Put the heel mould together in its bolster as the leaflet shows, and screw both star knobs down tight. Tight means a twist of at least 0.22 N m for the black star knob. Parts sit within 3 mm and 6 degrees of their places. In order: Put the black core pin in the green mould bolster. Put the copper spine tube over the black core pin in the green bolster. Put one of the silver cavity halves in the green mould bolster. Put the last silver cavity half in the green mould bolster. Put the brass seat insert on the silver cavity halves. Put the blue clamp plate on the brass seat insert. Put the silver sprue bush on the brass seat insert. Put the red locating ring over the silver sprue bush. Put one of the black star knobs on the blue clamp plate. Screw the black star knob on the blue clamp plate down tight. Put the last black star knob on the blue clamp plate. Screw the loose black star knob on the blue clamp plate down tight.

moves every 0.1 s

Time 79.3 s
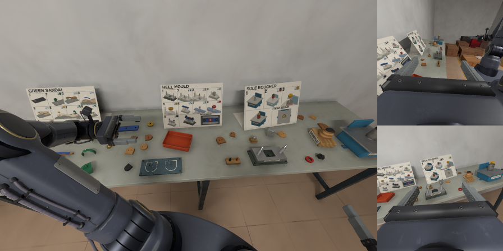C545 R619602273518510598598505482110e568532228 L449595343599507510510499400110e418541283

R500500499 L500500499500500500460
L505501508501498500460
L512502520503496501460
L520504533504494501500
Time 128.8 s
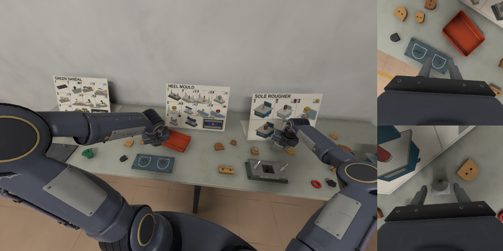C545 R633668373513597520585500447067e615590285 L461634355490594533596501527042e429536281

hold
R500499499
hold
R500499499500500501460
R499499499500500501460
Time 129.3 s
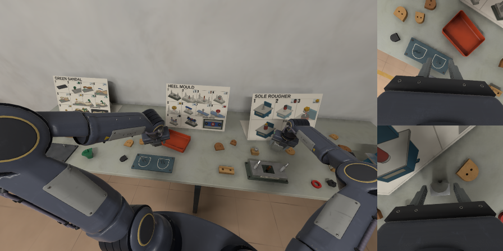C545 R633668373512597520585500447067e615591286 L461634355490594533596501527042e429536281

R499499499500500500460
R499499499500500500460
R500499499500500500460
R500499499500500500490
R499499499500500500490
R499499499500500500490
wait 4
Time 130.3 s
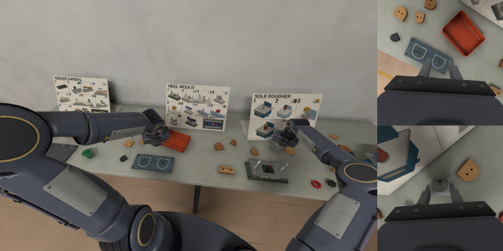C545 R633668373512597520585500447045e615591286 L461634355490594533596501527042e429536281

R499487499
R498475497500502500500
R492472491501507499500
R485479484500513500500
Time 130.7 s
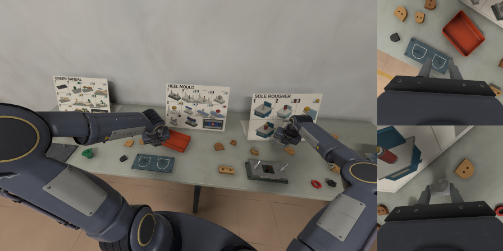C545 R632661371514597520583500444045e614585283 L461634355490594533596501527042e429536281

R481484479500517500500
R480487478500519500500
R480487478500519500500
R480487478500518500500
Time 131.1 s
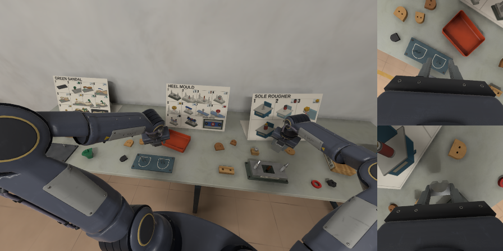C545 R624655363519597516565500424045e612574278 L461634355490594533596501527042e429536281

R480487478500518500500
R480488478499518500500
R480488478499519501500
R480488477500519500500
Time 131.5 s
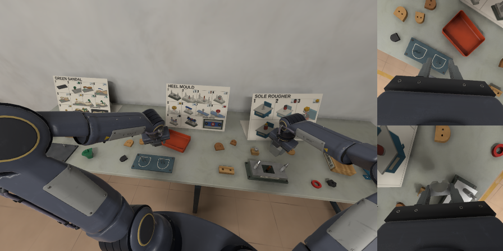C545 R615651353522597510542500409045e608565274 L461634355490594533596501527042e429536281

R480488478500519500500
R480488478500518500500
R479488478500518500500e493488492
R479488477500519500500e493488492
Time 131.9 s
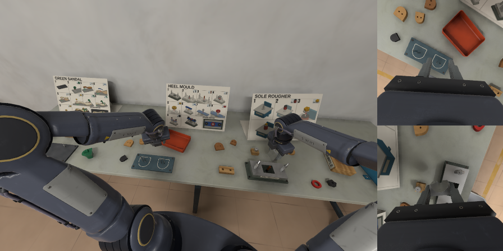C545 R607646344524597504516500401045e604558270 L461634355490594533596501527042e430536281

R480488478500519500500
R481490479500517501500
R485498484499513501500
R491508490499508500500
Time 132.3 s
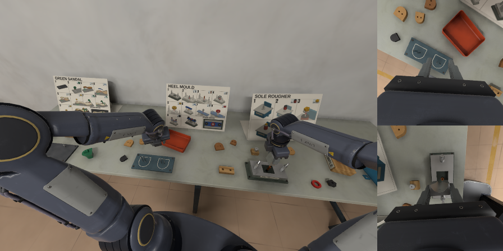C545 R599643336524597498491500400045e601554268 L461634355490594533596501527042e430536282

R495518495500504500500
R498523498
R500524498
R500522498
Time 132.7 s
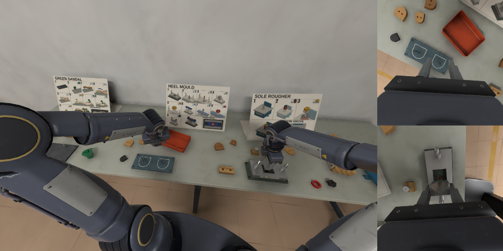C545 R598651335524597497487500401045e602556271 L461634355490594533596501527042e430536282

R500513499
hold
hold
hold
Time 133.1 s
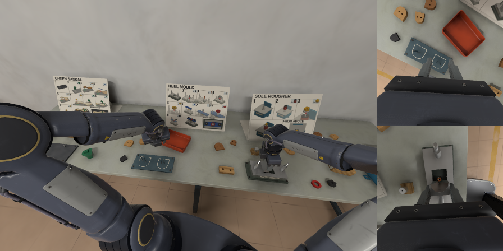C545 R598656335524597497488500401045e602558272 L461634355490594533596501527042e430536281

R502499499503500499500
R503500499506501498500
R503501498506501499500
R502501498504500500500
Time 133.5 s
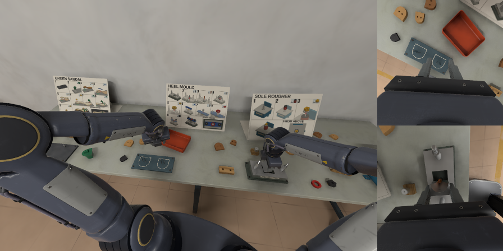C545 R599656335525597504487507401045e602556270 L461634355490594533596501527042e430536282

R501501498
R500502499
R500501498
R499500497
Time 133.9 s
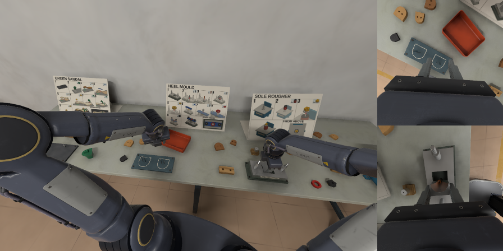C545 R599657334525597504487508401045e602556270 L461634355490594533596501527042e430536281

R499500498497500500500
R499501500494500500500
R499501501493500500500
R499501500496500500500
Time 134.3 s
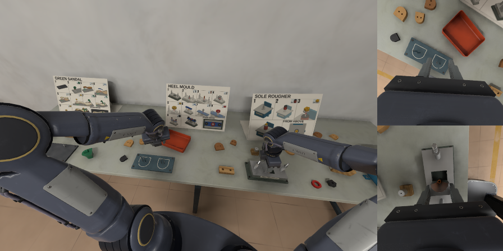C545 R599658335525597497487500401045e602558273 L461634355490594533596501527042e429536281

R500501500498500500500
hold
R500500500
hold
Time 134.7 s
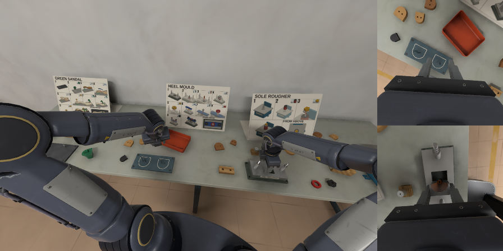C545 R599659335525597496487499401045e602559274 L461634355490594533596501527042e430536281

hold
hold
R500502499
R500506499
R500507499
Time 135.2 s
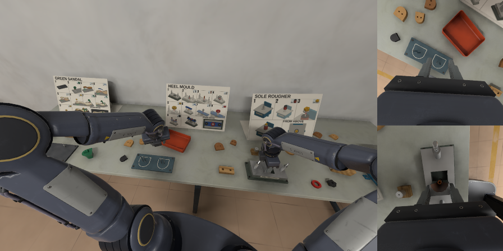C545 R599661335525597496487499401045e603560275 L461634355490594533596501527042e430536281

R500504499
R500502499
hold
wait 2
R499499499500500500515
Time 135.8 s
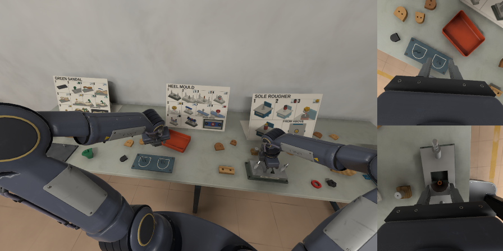C545 R599662335525597496487499401045e603561275 L461634355490594533596501527042e430536281

hold
hold
hold
R500499499
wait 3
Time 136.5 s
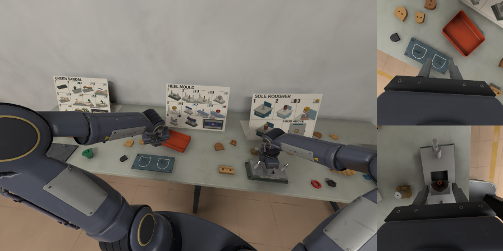C545 R599662335525597496487499401060e603560275 L461634355490594533596501527042e430536281

R500485499500500500496
R499471499
R496460502501498500500
R492460504500495500500
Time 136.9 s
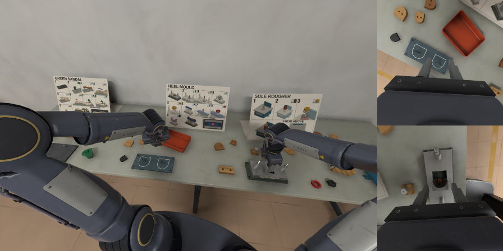C545 R598652335525597497488500401056e601556271 L461634355490594533596501527042e430536282

R483469510500491500500
R474481515500486500500
R469491518500483500500
R466494520500482500500e495508517
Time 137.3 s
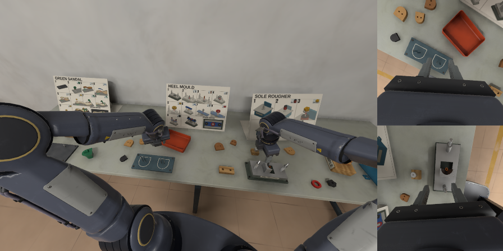C545 R589642342525597501507500400056e598554273 L461634355490594533596501527042e430536282

R465495521500481500500
R466495521500481500500
R466495520500481500500
R465495520500480500500
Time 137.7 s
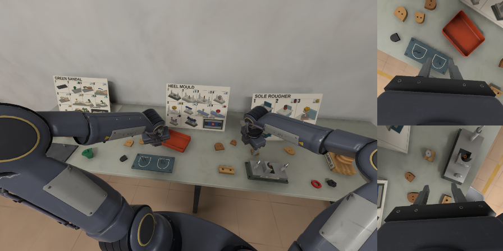C545 R574640351523597508535499406056e594557281 L461634355490594533596501527042e430536281

R465495520500481500500
R464495521500481501500
R465495521501481501500
R466495520501481500500
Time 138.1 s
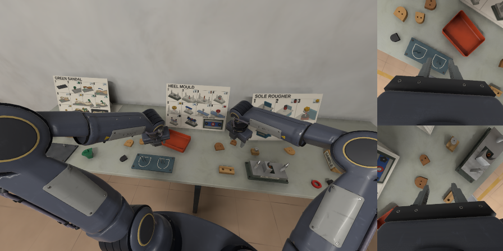C545 R559638360520597514560499420056e589561288 L461634355490594533596501527042e430536281

R465495520500481500500
R464495520500480500500
R464495520501480500500
R466495519501481500500
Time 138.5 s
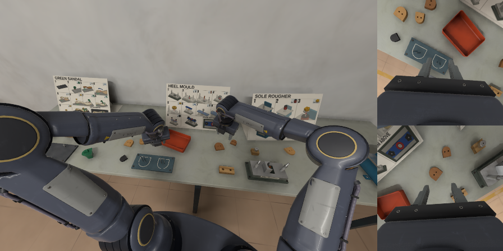C545 R544637369515597519580499440056e582565296 L461634355490594533596501527042e430536281

R466495519500482501500
R466495519500482501500
R473496515501485500500
R480496511501489500500
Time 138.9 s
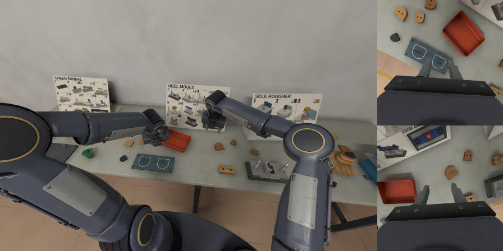C545 R531635377510597522593499463056e573570303 L461634355490594533596501527042e430536281

R490497505501494500500
R497499501
hold
hold
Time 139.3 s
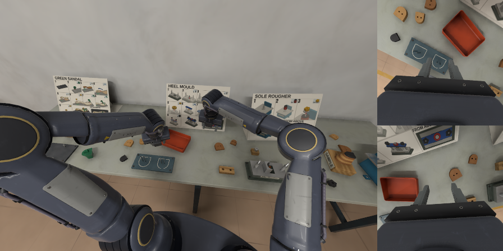C545 R528635379509597523595499468056e571571304 L461634355490594533596500527042e430536281

hold
hold
R501499499
hold
R501499499
R501499499
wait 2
B500502500
B501508501
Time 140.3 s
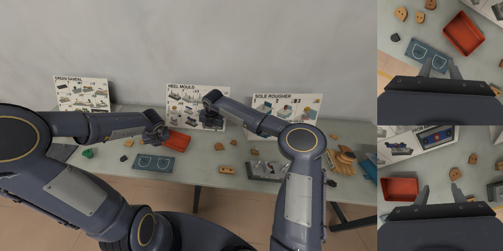C545 R528634379508597523595500468056e572571304 L461634355490594533596501527042e430536281

B503516503
B504524505
B505532507
B506539508
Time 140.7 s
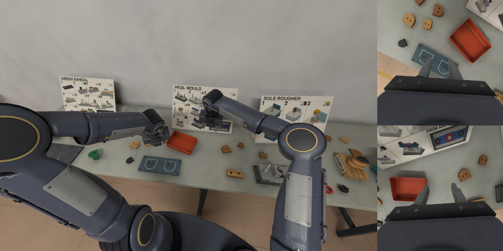C545 R528634379508597523595500468056e573571303 L461634355490594533596501527042e431536281

B507547510
B508553511
B508557512
B509562513
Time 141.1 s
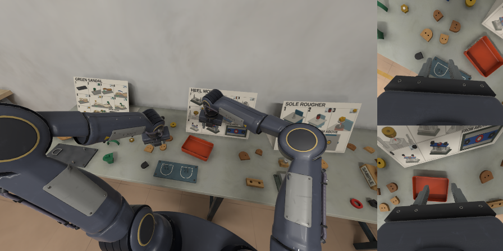C545 R528634379508597523595500468056e574571302 L461634355490594533596501527042e433536280

B510567514
B510569515
B510570515
B510572515
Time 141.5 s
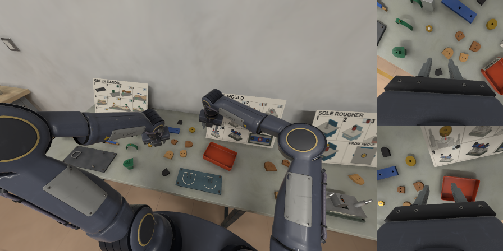C545 R528634379508597523595499468056e575571302 L461634355490594533596501527042e433536280

B511572515
B510570515
B510567514
B509564513
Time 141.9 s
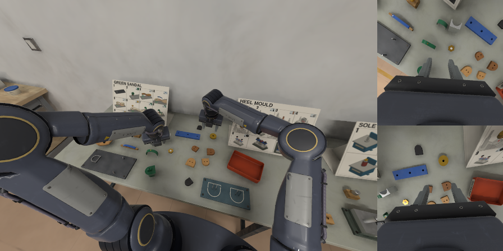C545 R528635379509597523595499468056e572571304 L461634354490594533596500527042e430536281

B509560513
B508555512
B507549511
B507543509
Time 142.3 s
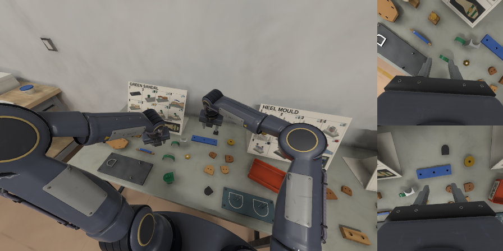C545 R528635379509597523595499467056e574571303 L461634354490594533596500527042e432536280

B506536508
B504528506
B503520504
B502512502
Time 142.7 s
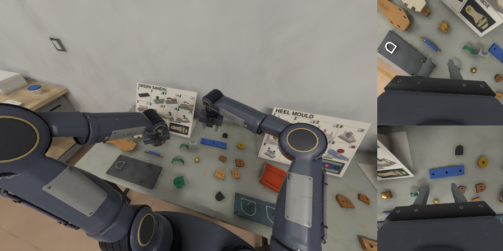C545 R529634379509597523595499467056e573571304 L461634354490594533596500527042e431536281

hold
hold
hold
hold
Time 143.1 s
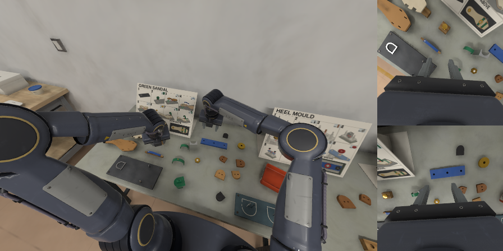C545 R528634379508597523595499467056e572571304 L461634355490594533596501527042e430536281

hold
hold
hold
R493505496500497500512
R484511493500493500500
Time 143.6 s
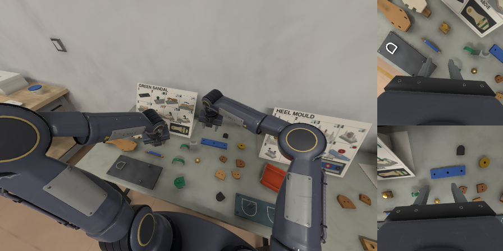C545 R527635379508597523595499469056e571571304 L461634355490594533596500527042e430536281

R474518490500489500500
R468522488500487501500
R465524487500486501500
R468523488500486500500
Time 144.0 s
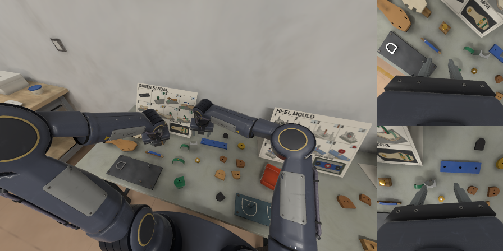C545 R514644375503597524599500487068e568574307 L461634355490594533596500527042e430536281

R475518490500489500500
R482513492500492501500
R491506496
hold
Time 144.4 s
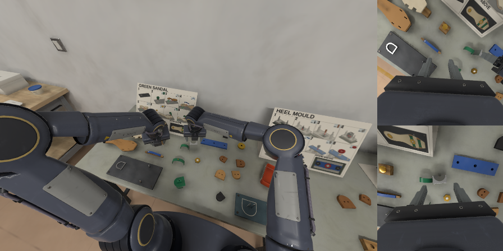C545 R506650372500597524600500499068e565577309 L461634355490594533596500527042e430536281

R500499498
hold
R501501499
R501511502
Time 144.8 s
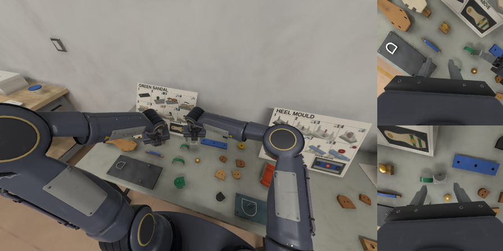C545 R506651372500597524600500499068e565577309 L461634355490594533596500527042e430536281

R501521505
R500526506
R500525505
R501522505
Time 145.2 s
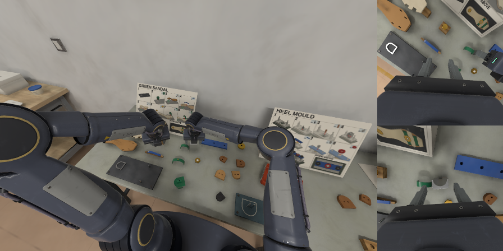C545 R506661375500597524600500499068e564582312 L461634355490594533596500527042e430536281

R501518504
R500512501
hold
R501499499
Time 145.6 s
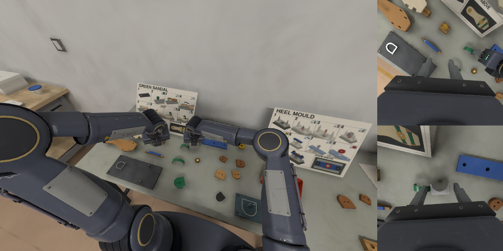C545 R506666376500597524600500498068e563585313 L461634355490594533596500527042e430536281

hold
R501499499500500500460
R500499499500500499460
R500499499500500500460
hold
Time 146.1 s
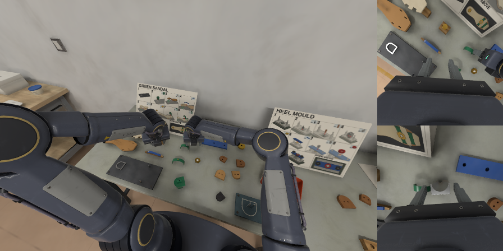C545 R506666376500597524600500498068e563585313 L461634355490594533596500527042e430536281

hold
hold
R501499499501500500460
R501499499501500500460
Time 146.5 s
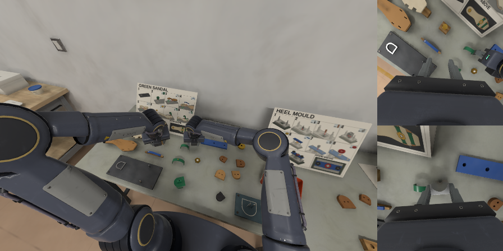C545 R506666376500597524600500498045e563585313 L461634355490594533596500527042e430536281

R501499499500500500490
R500499499500500500490
R500499499500500500490
hold
hold
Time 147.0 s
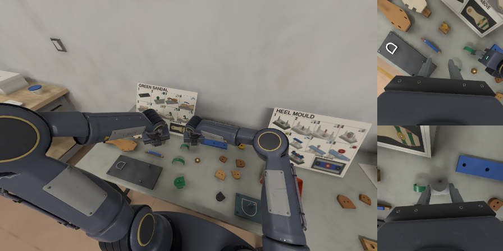C545 R506666376500597524600500498045e563585313 L461634355490594533596500527042e430536281

hold
hold
R501488498
R503477495500499500500
R512473485500494500500
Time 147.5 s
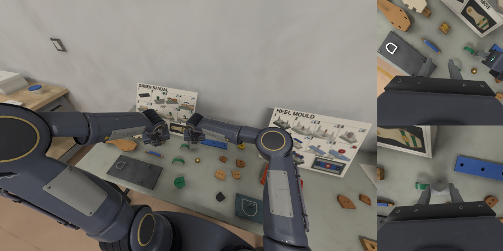C545 R507660375500597524600500500045e564583312 L461634355490594533596500527042e430536281

R521478473500488500500
R527483466500484500500
R529486464500483500500
R530488463500482500500
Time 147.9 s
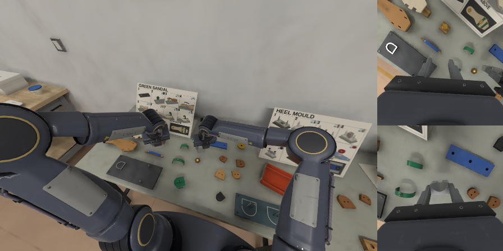C545 R518654361494597524597500523045e579574304 L461634355490594533596500527042e430536281

R530488462500482500500
R530488461499482500500
R530488461499482500500e537491468
R529488462500482500500e536493466
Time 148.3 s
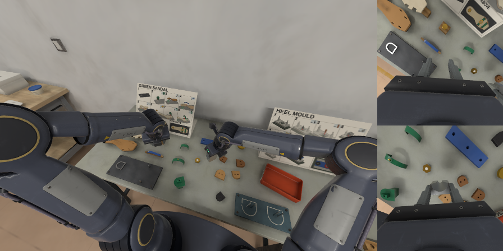C545 R530649345488597522588500548045e596568290 L461634355490594533596500527042e430536281

R530487461500482500500
R529488462499483500500
R528489464499483500500
R523491470500486499500
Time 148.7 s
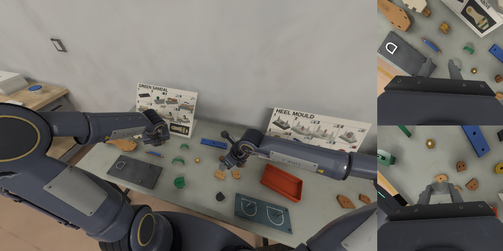C545 R542644329483597518573500568045e608565273 L461634355490594533596500527042e430536282

R517493478500490499500
R508495488499494500500
hold
R500499499
